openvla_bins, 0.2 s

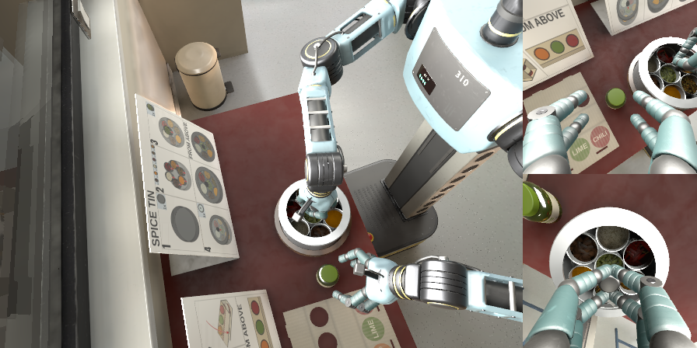R 138 84 841, 7 42 90, -78 -54 31, 0, tips 20 -4 129, 19 6 131, -19 4 128, -19 -6 129. L 189 231 717, -49 23 84, 26 -88 39, 60, tips 19 38 131, 19 -38 131, -19 -38 131, -19 38 131. Base. Camera 910, -7 -43 -90

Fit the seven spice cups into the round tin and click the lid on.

128 130 132 128 128 128 0 128 128 128 128 128 128 128 128 128 128 128 128 128 128 128 128 128 128 140 128 128 128 128 128 128 128 128 128 128 128 128 128 128 128
